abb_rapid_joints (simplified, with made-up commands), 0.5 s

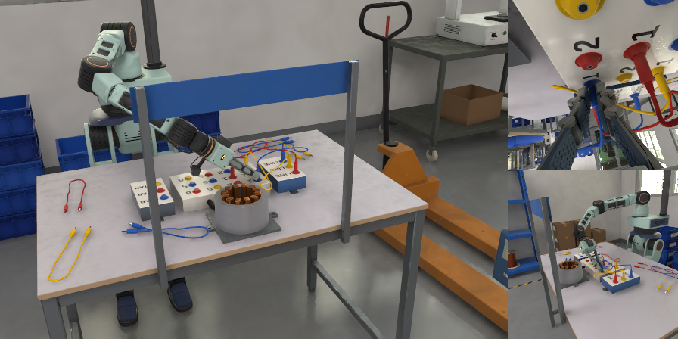R joints 24 96 69 66 -30 51 -87, 601 288 873, -11 77 -63, -99 -14 0, 11. Torso joints 451. Base. Camera 1983 -203 1546, -86 31 -41, 35 94 -3
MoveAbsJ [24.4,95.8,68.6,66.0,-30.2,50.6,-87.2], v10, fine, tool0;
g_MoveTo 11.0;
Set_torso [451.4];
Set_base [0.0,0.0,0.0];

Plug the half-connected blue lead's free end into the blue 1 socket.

MoveAbsJ [24.7,94.2,68.0,67.8,-30.5,49.7,-85.7], v20, fine, tool0;
g_MoveTo 0.0;
